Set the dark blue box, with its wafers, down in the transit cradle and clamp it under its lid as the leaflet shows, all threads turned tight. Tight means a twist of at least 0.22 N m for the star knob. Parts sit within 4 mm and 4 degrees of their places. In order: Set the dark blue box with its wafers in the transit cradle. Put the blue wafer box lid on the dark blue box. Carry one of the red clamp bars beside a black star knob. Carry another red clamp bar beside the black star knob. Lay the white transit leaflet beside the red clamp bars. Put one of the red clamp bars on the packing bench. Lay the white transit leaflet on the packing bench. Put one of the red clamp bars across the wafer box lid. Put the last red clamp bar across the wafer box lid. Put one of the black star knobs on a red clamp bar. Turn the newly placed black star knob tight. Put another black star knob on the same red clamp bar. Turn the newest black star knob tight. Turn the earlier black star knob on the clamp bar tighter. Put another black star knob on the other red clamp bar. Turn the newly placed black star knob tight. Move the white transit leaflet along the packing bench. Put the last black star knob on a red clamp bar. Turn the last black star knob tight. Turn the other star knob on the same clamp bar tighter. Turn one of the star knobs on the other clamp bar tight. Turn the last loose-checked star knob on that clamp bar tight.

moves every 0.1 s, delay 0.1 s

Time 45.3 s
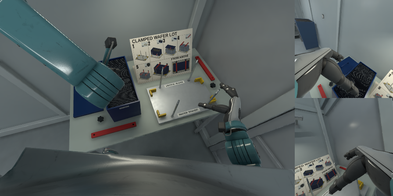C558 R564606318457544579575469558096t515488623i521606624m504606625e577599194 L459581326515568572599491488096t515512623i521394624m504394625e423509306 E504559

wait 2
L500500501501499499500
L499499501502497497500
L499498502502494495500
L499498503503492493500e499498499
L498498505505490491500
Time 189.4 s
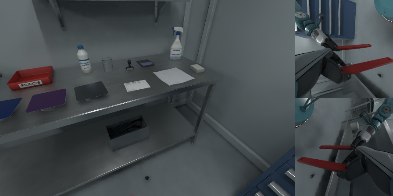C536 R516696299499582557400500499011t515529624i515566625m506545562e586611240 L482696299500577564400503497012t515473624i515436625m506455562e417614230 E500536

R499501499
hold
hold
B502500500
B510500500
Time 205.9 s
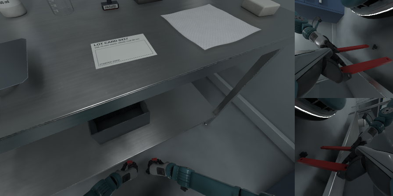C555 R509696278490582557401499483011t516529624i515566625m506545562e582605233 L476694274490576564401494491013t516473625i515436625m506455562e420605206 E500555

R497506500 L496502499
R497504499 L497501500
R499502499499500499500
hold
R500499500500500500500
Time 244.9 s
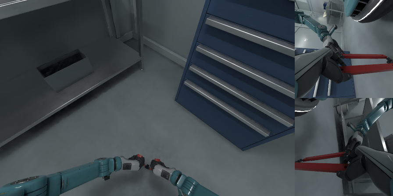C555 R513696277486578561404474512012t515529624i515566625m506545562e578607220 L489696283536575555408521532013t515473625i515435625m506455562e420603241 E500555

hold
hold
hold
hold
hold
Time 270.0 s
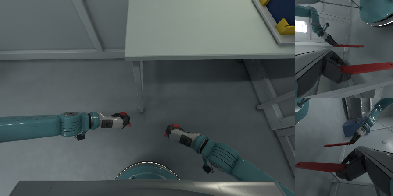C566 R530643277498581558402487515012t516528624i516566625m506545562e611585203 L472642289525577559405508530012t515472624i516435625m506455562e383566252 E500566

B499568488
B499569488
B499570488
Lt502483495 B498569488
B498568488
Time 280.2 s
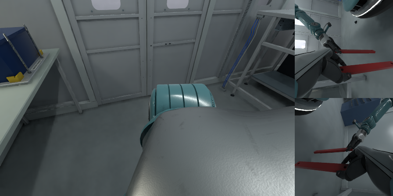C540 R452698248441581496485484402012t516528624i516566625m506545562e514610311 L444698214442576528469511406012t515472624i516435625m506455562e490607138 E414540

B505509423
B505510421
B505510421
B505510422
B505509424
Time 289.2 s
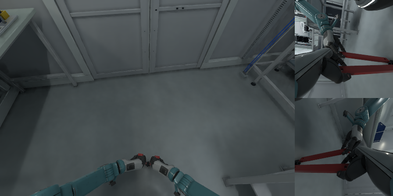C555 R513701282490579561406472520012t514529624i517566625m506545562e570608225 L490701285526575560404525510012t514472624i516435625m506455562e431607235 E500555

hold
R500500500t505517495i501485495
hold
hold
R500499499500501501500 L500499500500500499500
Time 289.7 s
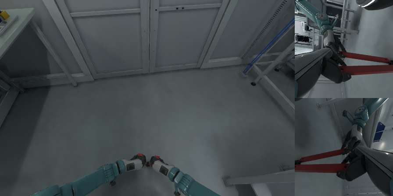C555 R513701282489579561406471520012t515529624i516566625m506545562e570608225 L490701285526575561404526509013t514473624i516435625m506455562e432607235 E500555

R500499499500501502500 L500499500500500498500t504483495
R500499500501501503500 L500499500500499497500
R500499500501501503500 L500499500499499497500
R500499500501501503500 L500499500499499497500
R500499500500501503500
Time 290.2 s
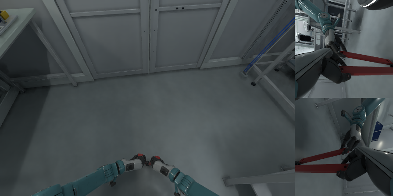C555 R513701282488578561408468522012t515529624i516566625m506545562e569608225 L490701285527575560405529508012t514472624i516435626m506455562e433607235 E500555

R499499500500501503500 L500499500500499498500
L499499500500499498500
R500498499 Lt506483495
R500496500501500501500 L500497499
R500496500 L501496499
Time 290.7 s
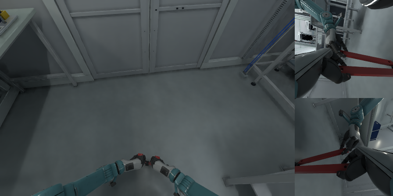C555 R513701282486577562409466523012t515529624i516566625m506545562e569608225 L490700285528574561405531507012t513472624i516435626m506455562e433607235 E500555

R500496500 L500496500
R500495499500500501500 L500495500
R500494499 L500494500
R500494500t506517495 L500494500t507483495
R500494501 L501494500
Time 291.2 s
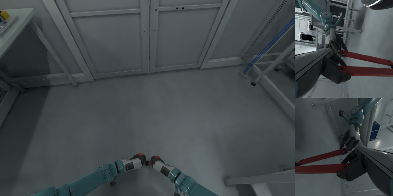C555 R513698282486577562409466523012t515529624i516566625m506545562e572608223 L490698285528574561405531507012t514472624i516435626m506455562e429607234 E500555

R500493501 L500493499
R500493500 L500493499
R500494499 L500494500
R500495499 L500495501
R500496500 L500496500
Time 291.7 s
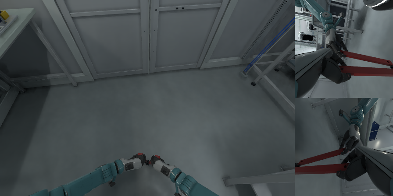C555 R513696282486578562409466523012t515529624i516566625m506545562e574608221 L490696285528574561405531507012t515472624i516435626m506455562e425606232 E500555

R499496501 L500496500
hold
hold
hold
hold
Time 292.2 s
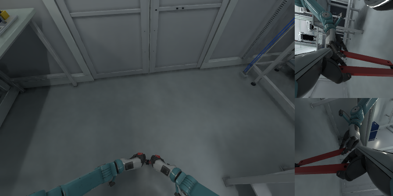C555 R513695282486577562409466523012t515529624i516566625m506545562e575608220 L490695285528574561405531507012t515472624i516435626m506455562e424606232 E500555

Lt507483496i501517494
hold
hold
hold
hold
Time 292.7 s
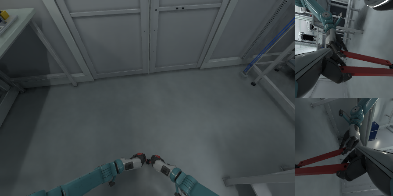C555 R513695282486577562409466523012t515529624i516567625m506545562e575608220 L490695285528574561405531507013t516473624i515435625m506455562e424606232 E500555

hold
R500499499
hold
Rt507517495
hold
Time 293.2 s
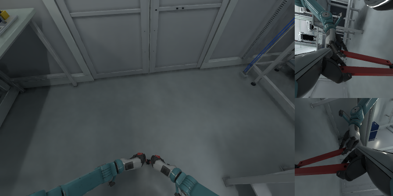C555 R513695282486577562409466523012t515529624i516567625m506545562e575608220 L490695285528574561405531507013t516473625i515435625m506455562e424606232 E500555

hold
hold
hold
Lt504482495
hold
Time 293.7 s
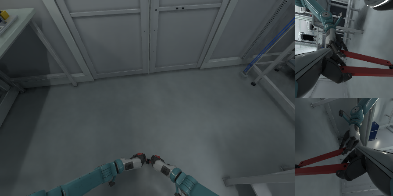C555 R513695282486577562409466523012t517529624i516567625m506545562e575608220 L490695285528574561405531507013t516473625i515435625m506455562e424606232 E500555

R500500500 L500500499
R500501500500499501500 L500501499500501499500
R500501501500498501500 L500501499500502499500
R500501501501498501500 L500501500500503499500
R500501500501498501500t504517495 L500501500
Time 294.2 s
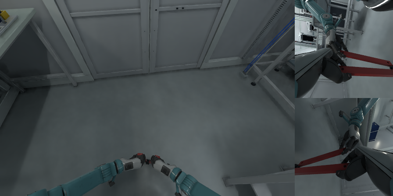C555 R513695282485577562408466521012t517529624i516567625m506545562e575608221 L489695285530574560405531509013t516473624i515435625m506455562e424606232 E500555

R500501500500498501500 L500501499500502499500
R501502501500498501500 L500501499500503499500
R500502501501498501500 L500502499
R500501500501498501500 L500502499500502499500
R500501499500498501500 L500501499500502499500
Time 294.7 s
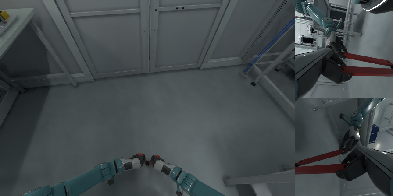C555 R513697283482577562408465517012t517529624i516567625m506545562e575608225 L489697285532574559406531513013t515473624i515435625m506455562e426606235 E500555

R500501500500498500500 L500500500500502499500
L500501499
hold
L500499500
hold
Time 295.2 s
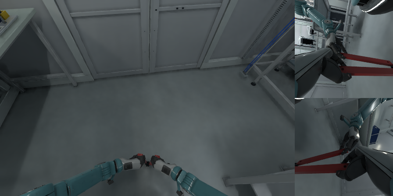C555 R513697283482577561407466515012t517529624i516567625m506545562e575608226 L489697284534574558406531515013t515473624i515435625m506455562e427606236 E500555

hold
hold
hold
hold
Rt503517495 Lt504483495
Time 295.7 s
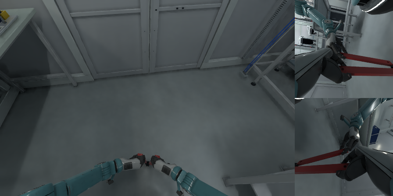C555 R513697283482577561407466515012t517529624i516567625m506545562e575608226 L489697285534574558406531515013t515473624i515435625m506455562e427606236 E500555

hold
hold
hold
hold
L500499499
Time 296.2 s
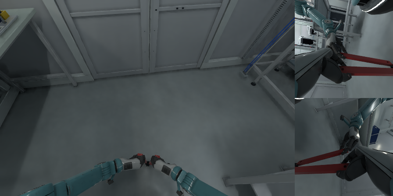C555 R513697283482577561407466515012t516529624i516567625m506545562e575608226 L489697284534574558406531515013t515473624i515435625m506455562e427606236 E500555

hold
L500499498499501500500
L500499498
hold
hold
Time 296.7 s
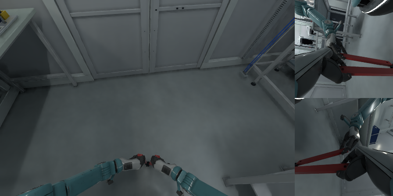C555 R513697283482577561407466515012t516529624i516567625m506545562e575608226 L489697284534575558406531515013t515473624i515435625m506455562e426606236 E500555

hold
hold
B502499502
B507498510
R500500500 B514496522
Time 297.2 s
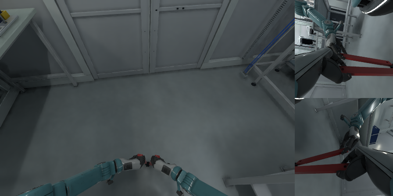C555 R513697283482577561407466515012t516529624i516567625m506545562e575608225 L489697284534574558406531515013t515473624i515435625m506455562e426606236 E500555

B521494534
B528491545
B534490554
Lt503483495 B539489562
B543488568
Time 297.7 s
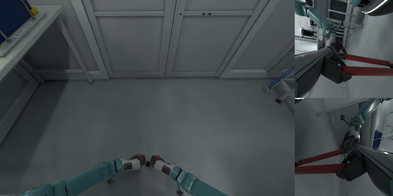C555 R513697283482577561407466515012t516529624i516567625m506545562e575608222 L489697284534574558406531515013t515473624i515435625m506455562e427606235 E500555

B546488573
B547488575
B548487576
B548487576
B546488574
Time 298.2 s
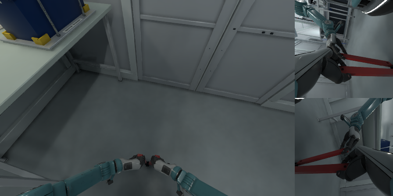C555 R513697283482577561407466515012t516529624i516567625m506545562e575608221 L489697284534575558406531515013t515473624i515435625m506455562e427606235 E500555

B543489569
B539489562
B534490555
B528492546
B522493536
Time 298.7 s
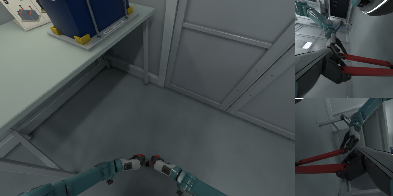C555 R513697282482577561407466515012t516529624i516567625m506545562e574607226 L489697284534575557406531515013t515473624i515435625m506455562e426606236 E500555

B515495524
B508497513
B503499506
B501497509
B502493518
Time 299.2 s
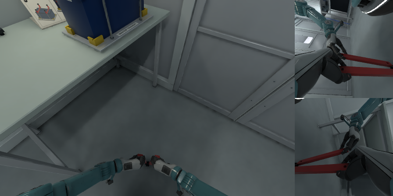C555 R513697283482577561407466515012t516529624i516567625m506545562e574608226 L489697284534574558406531515013t515473624i515435625m506455562e426606236 E500555

B504488529
B506484539
B508481547
B510479555
B511476562
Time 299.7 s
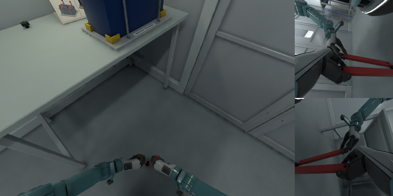C555 R513697283482577561407466515012t516529624i516567625m506545562e574608224 L489697284534574558406531515013t515473624i515435625m506455562e426606237 E500555

B511474568
B512472573
B513471576
B513470578
B513469579
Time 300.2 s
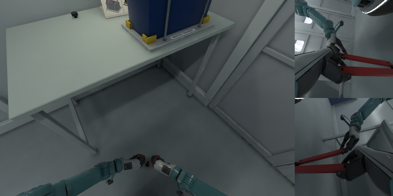C555 R513697283482577561407466515012t516529624i516567625m506545562e574608226 L489697284534575558406531515013t515473624i515435625m506455562e426606236 E500555

B513470579
B514471578
B513471575
B512473571
B510475565
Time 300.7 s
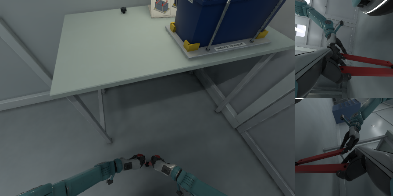C555 R513697283482577561407466515012t516529624i516567625m506545562e574608223 L489697284534575557406531515013t515473624i515435625m506455562e426606237 E500555

B509477559
B508480551
B507483543
B506487535
B504490525
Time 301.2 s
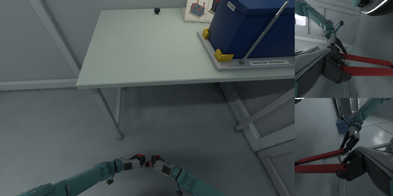C555 R513697283482577561407466515012t516529624i516567625m506545562e574608226 L489697284534574558406531515013t514473624i515435625m506455562e426606236 E500555

B502494515
hold
hold
L500500500500500500500 B500500500
hold
